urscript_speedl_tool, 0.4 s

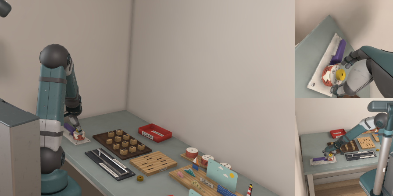R -277 730 1575, 32 94 14, -40 1 92, 59, tips 15 10 124, 21 84 126, 4 84 125. Camera 1589, 3 33 95, 100 -8 0

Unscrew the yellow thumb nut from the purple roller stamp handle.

speedl(in_tool([-0.022, 0.006, -0.066, 0.21, 0.56, 0.68]), a=5)
rq_move(98)
set_thumb([0.000, 0.000, 0.000])
set_index([0.000, 0.000, 0.000])
set_middle([0.000, 0.000, 0.000])
